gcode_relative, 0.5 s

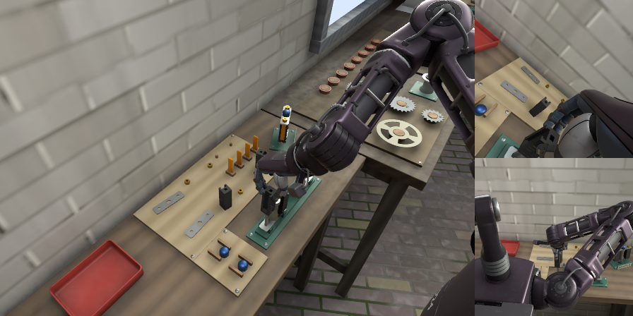R 436 -108 1014, 0 0 -100, 100 -6 0, 17, tips 14 23 105, 21 53 106, 6 53 105, -8 35 47, -18 35 43. Base. Camera 223 276 1536, 44 -56 -70, -79 -62 1

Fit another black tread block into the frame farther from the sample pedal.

G91 G1 X1.2 Y0.1 Z-47.0 A-0.2 B0.5 C1.1 S2.5
